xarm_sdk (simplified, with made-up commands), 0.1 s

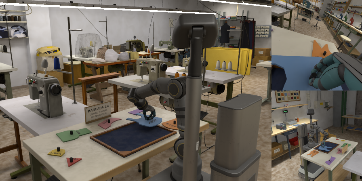R 436 -135 906, 35 -17 -92, -45 -89 -1, 8, tips 11 31 104, 18 51 104, 4 50 103. Base. Camera -521 868 1428, 70 -67 -25, -69 -72 -1
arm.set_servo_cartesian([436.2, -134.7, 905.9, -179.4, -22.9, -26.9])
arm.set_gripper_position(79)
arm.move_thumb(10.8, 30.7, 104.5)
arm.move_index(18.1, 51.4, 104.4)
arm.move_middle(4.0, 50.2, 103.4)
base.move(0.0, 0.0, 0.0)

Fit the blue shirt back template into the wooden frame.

arm.set_servo_cartesian([424.9, -111.1, 895.7, -179.6, -22.2, -36.9])
arm.set_gripper_position(0)
arm.move_thumb(12.4, 39.7, 101.4)
arm.move_index(17.6, 45.3, 102.5)
arm.move_middle(4.1, 47.2, 102.1)
base.move(0.1, -0.1, 0.0)
